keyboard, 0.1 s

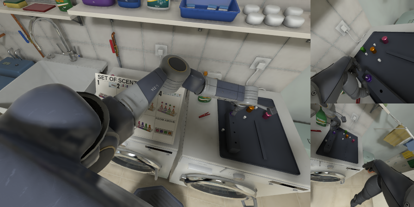R 461 421 -49, 0 100 0, 63 0 78, 96, tips 15 -12 123, 21 106 124, 4 106 125, -13 107 122, -28 104 102. L 415 579 409, 0 100 1, -61 1 -80, 19, tips 17 -23 106, 17 -70 107, 7 -44 75, -10 -40 66, -21 -39 60. Base. Head 39 52. Camera 676, 0 79 62, 100 0 0

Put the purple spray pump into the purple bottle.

L> f4
